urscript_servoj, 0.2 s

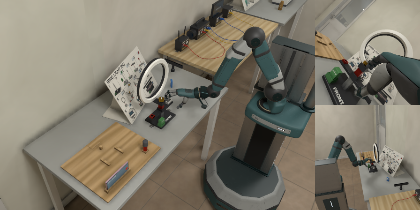R joints 60 26 138 -58 0, 336 -455 114, 30 -53 -80, 40 -69 60, 74, tips 15 1 124, 19 87 126, 4 93 125. Torso joints 519. Base. Camera 1395 181 1148, -62 -43 -65, -59 80 3
servoj([1.0526, 0.4520, 2.4058, -1.0107, -0.0022])
rq_move(58)
set_thumb([0.015, 0.001, 0.124])
set_index([0.019, 0.087, 0.126])
set_middle([0.004, 0.093, 0.125])
set_torso([0.519])
set_base([0.000, 0.000, 0.0000])

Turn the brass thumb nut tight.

servoj([0.9931, 0.4701, 2.3725, -0.9950, -0.0022])
rq_move(57)
set_index([0.021, 0.090, 0.126])
set_middle([0.004, 0.092, 0.125])
set_base([0.000, 0.000, 0.0005])
